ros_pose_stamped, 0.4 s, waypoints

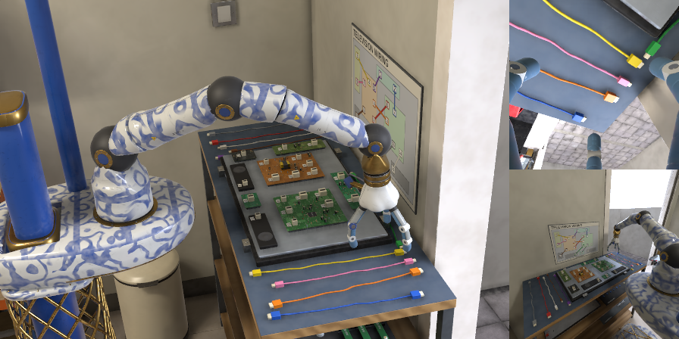R 638 -246 97, 9 -1 -100, 100 -1 9, 123, tips 0 -68 147, 60 35 147, -60 35 147. Base. Camera 124 -1533 1053, 15 86 -49, 98 -21 -6
pose: {position: {x: 0.6378, y: -0.2463, z: 0.0968}, orientation: {x: 0.709, y: 0.703, z: 0.029, w: 0.037}}
gripper: {position: 0.1225}
thumb: {thumb_x: 0.0000, thumb_y: -0.0684, thumb_z: 0.1467}
index: {index_x: 0.0603, index_y: 0.0348, index_z: 0.1470}
middle: {middle_x: -0.0603, middle_y: 0.0350, middle_z: 0.1469}
base: {forward: 0.0000, left: 0.0000, turn_left: 0.000}

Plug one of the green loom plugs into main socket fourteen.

pose: {position: {x: 0.6408, y: -0.2415, z: 0.0956}, orientation: {x: 0.709, y: 0.703, z: 0.029, w: 0.037}}
gripper: {position: 0.0958}
thumb: {thumb_x: 0.0000, thumb_y: -0.0596, thumb_z: 0.1462}
index: {index_x: 0.0449, index_y: 0.0258, index_z: 0.1465}
middle: {middle_x: -0.0443, middle_y: 0.0261, middle_z: 0.1464}
